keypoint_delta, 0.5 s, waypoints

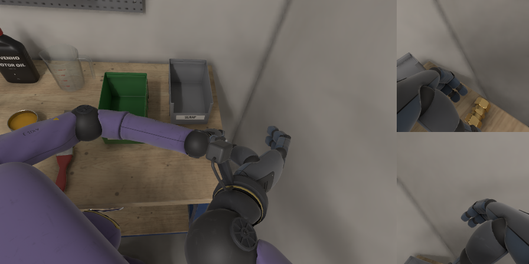R 113 331 226, -19 47 86, 98 5 19, 83, tips 17 -11 104, 26 92 107, 7 92 107. L 139 705 433, 24 97 -2, -26 5 -96, 53, tips 17 -6 106, 26 -74 107, 7 -74 107. Camera 1669, 9 81 58, 99 -11 0

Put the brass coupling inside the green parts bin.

R500500500 L499504490560491541483492531t500500500i500501500m500500500
